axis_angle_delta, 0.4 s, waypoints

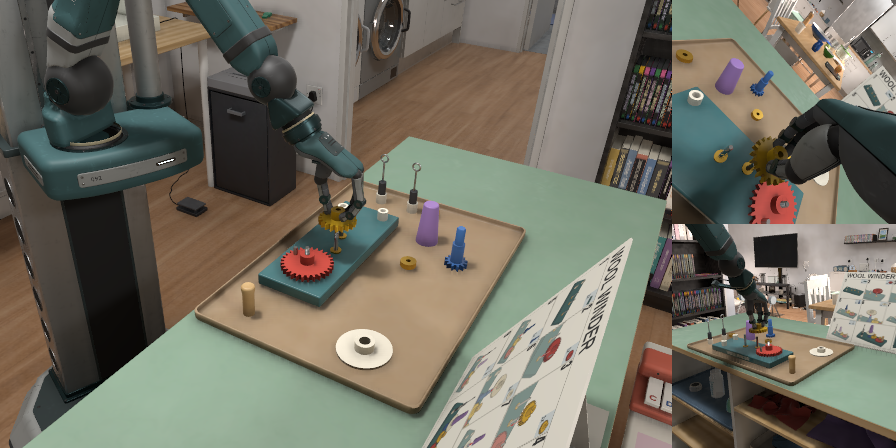R 475 261 117, 0 0 -100, 87 49 0, 15, tips 15 31 125, 21 62 126, 4 61 125. Camera 1184 -315 640, -67 54 -52, 61 79 4

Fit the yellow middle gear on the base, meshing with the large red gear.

position: -0.4 0.7 -0.4; rotation: 0.44 -0.07 0.90 0.5; gripper: 0.1; thumb: 0.2 1.8 -0.5; index: -0.1 -1.2 -0.4; middle: 0.0 -0.5 -0.2
